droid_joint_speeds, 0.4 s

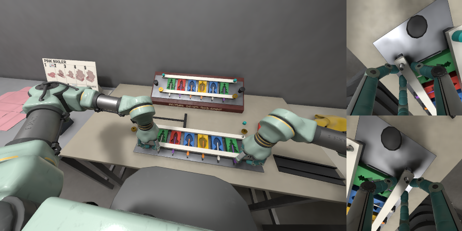R joints 77 59 -85 132 -134 109 38, 362 -259 41, 0 0 -100, -100 1 0, 28, tips 0 -26 146, 17 10 145, -17 11 145. L joints 86 42 -97 132 -131 103 58, 363 162 40, 0 0 -100, 100 0 0, 25, tips 0 25 147, 14 -12 144, -15 -12 144. Torso joints 356. Base. Camera 104 12 541, 68 11 -73, 16 -99 0

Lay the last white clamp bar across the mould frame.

[0.28, -0.02, 0.07, -0.24, 0.21, 0.19, -0.31, 0.69, 0.000, -0.009, 0.000, 0.015, 0.010, 0.003, -0.016, 0.010, 0.002, 0.27, 0.15, 0.17, -0.06, 0.29, 0.18, -0.09, 0.70, 0.000, 0.013, 0.000, 0.021, -0.006, 0.005, -0.019, -0.006, 0.005, 0.000, 0.000, 0.000, 0.000]
